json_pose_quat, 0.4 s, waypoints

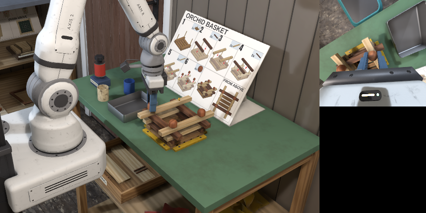R 384 -13 96, 0 0 -100, 37 93 0, 25. Base. Camera -320 -975 828, 52 68 -53, 81 -59 3
{"arm": {"position": [0.384, -0.013, 0.096], "rotation": [0.002, -0.191, -0.982, 0.000], "gripper": 0.025}, "base": [0.000, 0.000, 0.000]}

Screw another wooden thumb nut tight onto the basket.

{"arm": {"position": [0.384, -0.012, 0.094], "rotation": [0.003, -0.632, -0.775, 0.003], "gripper": 0.000}}
